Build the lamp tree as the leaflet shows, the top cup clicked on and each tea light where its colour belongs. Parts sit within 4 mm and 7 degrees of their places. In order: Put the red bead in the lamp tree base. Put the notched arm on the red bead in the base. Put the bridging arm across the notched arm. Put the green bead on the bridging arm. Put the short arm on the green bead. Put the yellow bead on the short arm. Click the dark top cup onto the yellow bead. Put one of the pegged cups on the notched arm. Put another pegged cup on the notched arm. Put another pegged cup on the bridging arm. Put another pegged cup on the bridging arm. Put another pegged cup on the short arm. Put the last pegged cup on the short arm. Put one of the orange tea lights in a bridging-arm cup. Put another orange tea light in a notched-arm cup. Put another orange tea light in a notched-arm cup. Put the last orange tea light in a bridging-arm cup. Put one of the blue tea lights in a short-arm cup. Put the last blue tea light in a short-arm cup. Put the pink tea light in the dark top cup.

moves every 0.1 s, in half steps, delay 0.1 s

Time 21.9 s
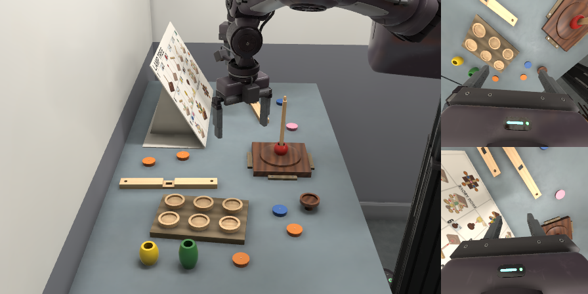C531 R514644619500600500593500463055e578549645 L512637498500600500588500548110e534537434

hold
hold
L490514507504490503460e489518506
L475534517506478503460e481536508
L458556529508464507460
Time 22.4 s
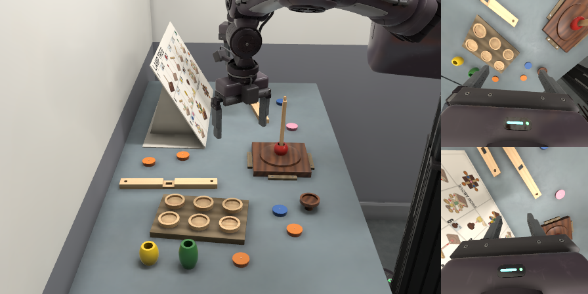C531 R514644619500600500593500463055e579548645 L512638499499600501586500551110e533538434

L444570536512452510500e468552526
L438580541514446513460e467564528
L435584541513442516470
L434586542510442519500
L434584542508444520500
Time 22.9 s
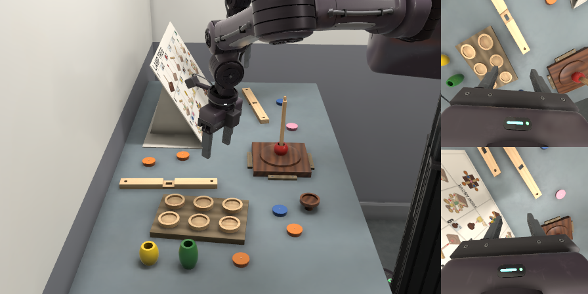C531 R514644619500600500593500463055e579549645 L496657509488599508556500583064e525553441

L439578539508446519500
L443568534507452517500e481566562
L453556527503460514500e488562554
L465544519501468511500
L476530515500476509500
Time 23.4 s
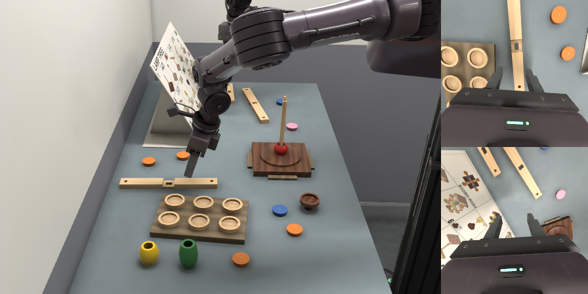C531 R514644619500600500593500463055e579548645 L480678519470595503512500599050e519569456

L485520510501484506500
L493508504
hold
L502498499501500502500
hold
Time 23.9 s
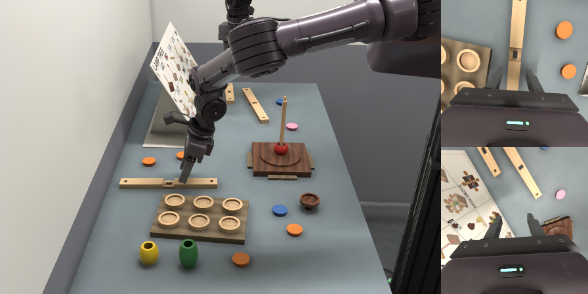C531 R514644619500600500593500463055e579548645 L476683521466594499499500600050e518574462

hold
hold
L501514497
L499530498
L499532498e504528512
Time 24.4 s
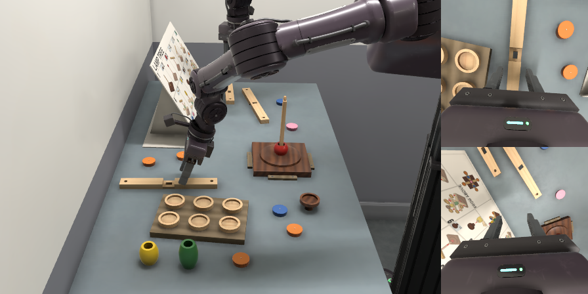C531 R514644619500600500593500463055e579548645 L476686521466594500499500600050e518575462

L502522499500500500468e505528509
L502512499e504520507
hold
hold
L504498498
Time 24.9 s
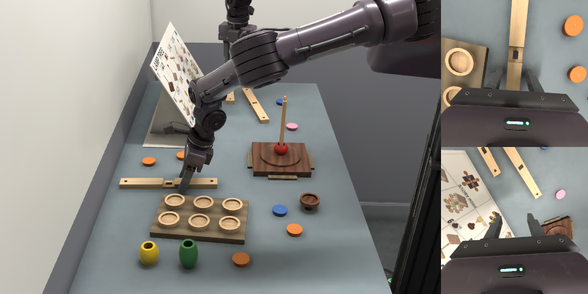C531 R514644619500600500593500463055e579548645 L475690521466594499499500600046e519580463

hold
hold
hold
L504494498
L506478499500504500500
L513456504500510500500
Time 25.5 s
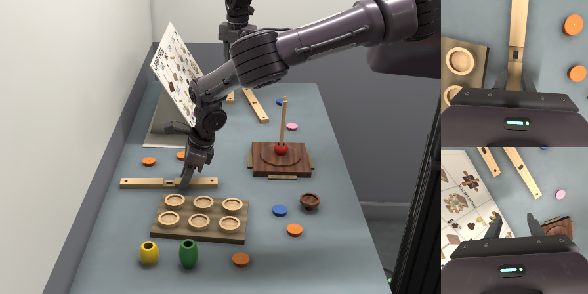C531 R514644619500600500593500463055e579549645 L476689521466594500499500600029e519580463

L536434517500528500500
L560420528500546500500e499450471
L575414535500556500500
L585416537500562500500
L588418539500564500500
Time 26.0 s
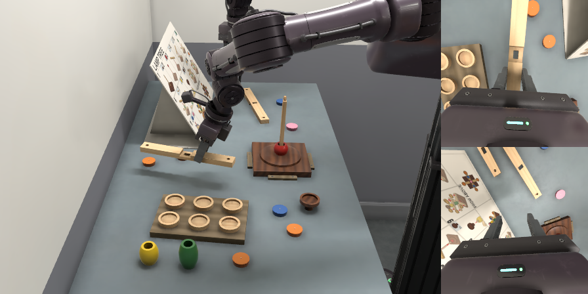C531 R514644619500600500593500463055e579549645 L490670527468594512536500593029e519569454

L588420539500564500500e502454483
L588422539500566500500e500454491
L587424538499566498500
L590422539499566498500
L589424537500564500500
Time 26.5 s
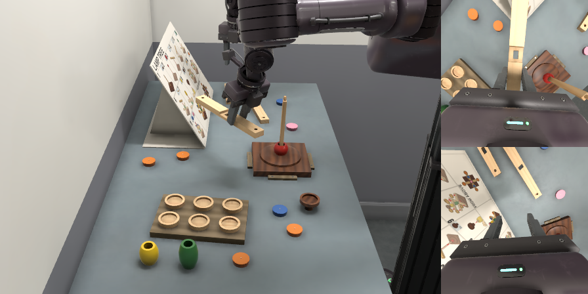C531 R514644619500600500593500463055e579548645 L514648538481594528584500555029e521557449

L584430535500560500500e498462517
L578438532500556500500e497462520
L565448525500546500500
L552462518499536498500
L536478513501524497500
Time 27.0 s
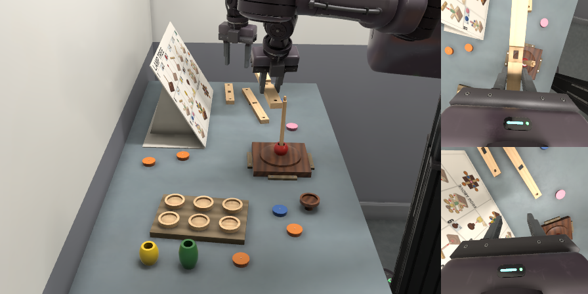C531 R514644619500600500593500463055e578548645 L534632546497594534600501507029e521547452

L520492508502514499500
L510498502
L504500500500502500500
hold
hold
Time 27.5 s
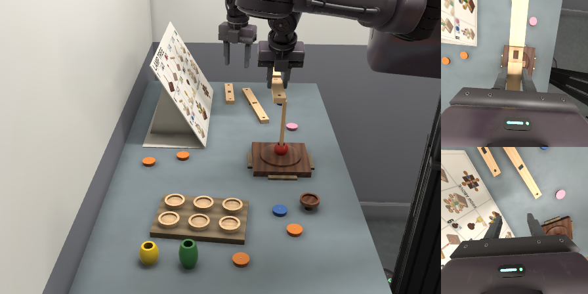C531 R514644619500600500593500463055e578548645 L538630547501594534600500497029e520546454

hold
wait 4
L511506492
L519514485
L523516483
L523516483
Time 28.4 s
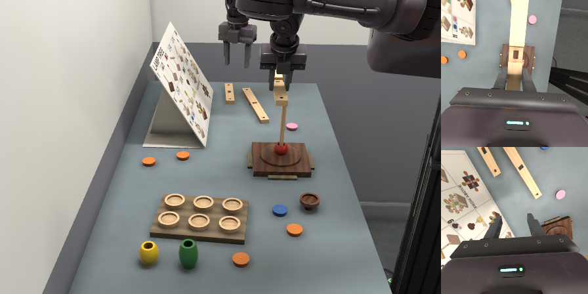C531 R514644619500600500593500463055e579548645 L540632546501594534600500497029e520547454

L522518482
L518518484
L513514491
L505510497
L502516499e498504501
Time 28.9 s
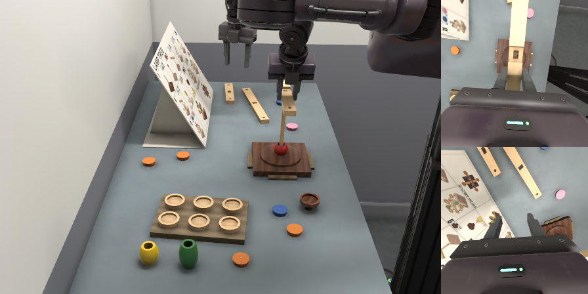C531 R514644619500600500593500463055e579548645 L544637542501594534600500497029e520550452

L502522499
L502518499
L504514498
hold
L502500499
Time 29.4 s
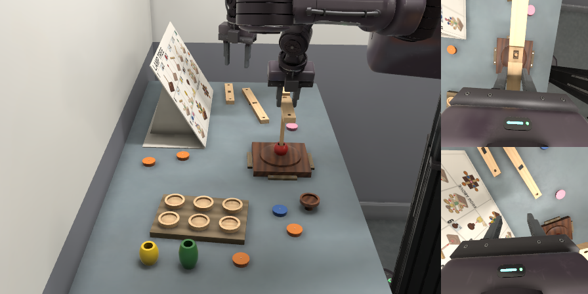C531 R514644619500600500593500463055e579549645 L544642542501594534600500497029e520552453

hold
hold
hold
L502516499
L502538499
L502558499
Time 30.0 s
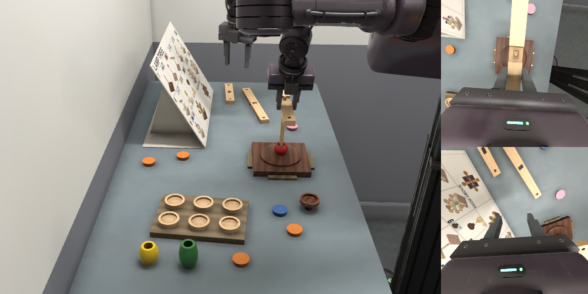C531 R514644619500600500593500463055e579549645 L544644542501594534600500497029e520553453

Re493502495 L502572499e496542509
L502578499e496546509
L502576499e497546508
L504572498e499544507
L503568496e500538509
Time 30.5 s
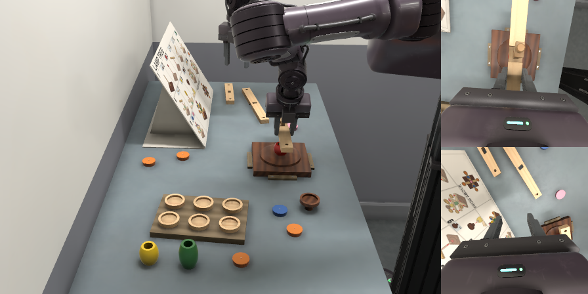C531 R514644619500600500593500463055e579549645 L544665543501594534600500497029e519565456

L501552497
L502532499500500500514
L502514499
hold
hold
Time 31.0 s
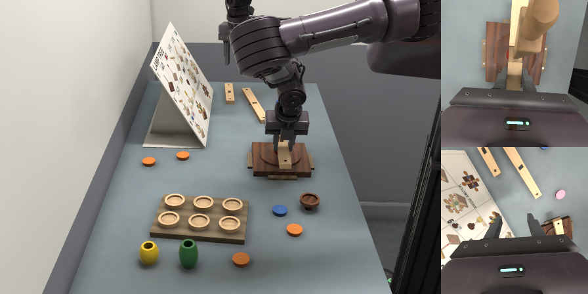C531 R514644619500600500593500463055e579549645 L544675542501594534600500497029e519572458

hold
hold
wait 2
R508514511496494502495 L499478494
R516534526492486502500 L493454483498500501500
R526558545486476503500 L473446453491500500500e506450461
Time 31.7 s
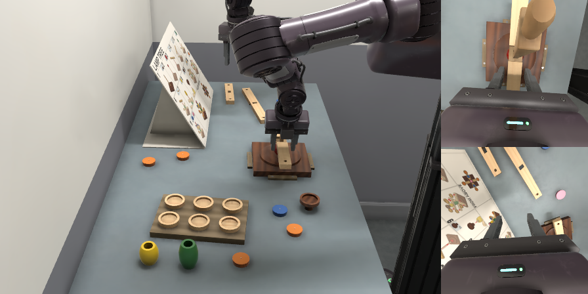C531 R514645620500600499594500465055e580549646 L544673542501594534600500497043e519571457

R532574560480468506500 L451448420487500500500e520438440
R534584570478464505500 L438454399482500500500
R536584569478462505500 L435462389480500501500
R536580565479464502500e503548501 L433468386479500499500
R534572561480468501500e487550493 L434468388479500499500e537468447
